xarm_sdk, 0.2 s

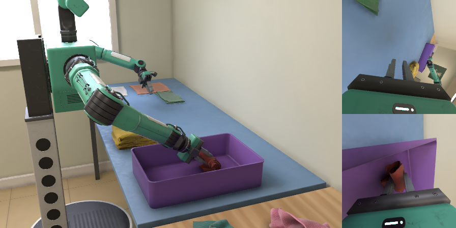R 527 -499 46, 80 -1 -61, 61 -1 80, 27. L 537 360 106, 12 -79 -60, 9 -59 80, 20. Base. Camera -58 -1732 740, 31 89 -34, 94 -33 -2
right.set_servo_cartesian([527.2, -499.2, 46.1, 127.3, -0.2, 89.4])
right.set_gripper_position(206)
left.set_servo_cartesian([537.2, 360.2, 105.7, 126.8, 0.2, 8.6])
left.set_gripper_position(152)
base.move(0.0, 0.0, 0.0)

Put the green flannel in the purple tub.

right.set_servo_cartesian([516.2, -499.9, 52.0, 127.3, -0.2, 89.4])
left.set_servo_cartesian([537.0, 360.2, 105.8, 126.8, 0.2, 8.6])
base.move(0.0, -0.1, 0.0)
